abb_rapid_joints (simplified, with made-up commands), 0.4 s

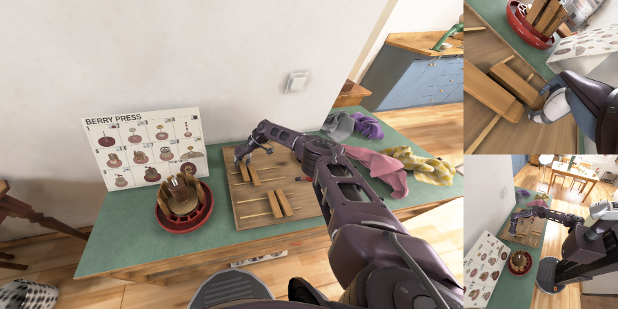R joints 73 29 -94 45 127 -65 -90, 570 -148 823, 0 1 -100, -3 100 1, 22, tips 13 15 105, 13 64 105, 5 36 62, -8 34 55, -17 33 50. Torso joints 663. Base. Camera 130 -17 1384, 67 -13 -74, -19 -98 0
MoveAbsJ [72.7,29.4,-93.6,45.5,127.5,-65.4,-90.1], v10, fine, tool0;
g_MoveTo 22.4;
Set_thumb [12.9,15.0,104.6];
Set_index [13.0,63.5,105.4];
Set_middle [5.4,36.4,62.0];
Set_ring [-8.0,34.0,55.4];
Set_little [-17.4,33.0,49.7];
Set_torso [663.1];
Set_base [0.0,0.0,0.0];

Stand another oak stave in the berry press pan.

MoveAbsJ [72.8,29.5,-93.6,45.6,127.4,-65.3,-90.0], v10, fine, tool0;
g_MoveTo 14.0;
Set_thumb [12.9,20.0,104.6];
Set_index [13.0,57.4,105.4];
Set_middle [5.4,36.4,62.1];
Set_ring [-8.1,34.1,55.6];
Set_little [-17.2,32.9,49.7];
Set_base [0.0,-0.1,0.0];
